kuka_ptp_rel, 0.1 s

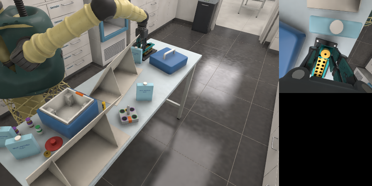R joints 125 13 52 90 -52 -66 13, 775 53 917, 0 0 -100, -69 72 0, 35. Torso joints 499. Base. Camera 480 -1199 1589, 18 73 -67, 98 -20 4

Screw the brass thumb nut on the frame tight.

PTP_REL {A1 -1.51, A2 1.07, A3 2.16, A4 0.06, A5 -2.18, A6 -1.43, A7 -10.86}
SET_torso({t1 0.9})
